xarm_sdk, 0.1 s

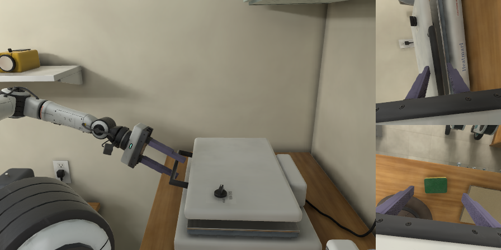R 516 -241 161, 0 0 -100, 0 100 0, 128. L 520 467 117, 89 -19 -42, -42 1 -91, 46. Camera 606 -379 535, -6 95 -32, 100 6 -2
right.set_servo_cartesian([515.8, -241.4, 161.2, -180.0, 0.0, 180.0])
right.set_gripper_position(850)
left.set_servo_cartesian([519.5, 466.7, 116.8, -114.8, -4.2, -99.9])
left.set_gripper_position(304)

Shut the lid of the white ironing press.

right.set_servo_cartesian([515.5, -241.4, 161.3, -180.0, 0.0, 180.0])
left.set_servo_cartesian([480.7, 474.0, 135.8, -114.8, -4.2, -100.0])
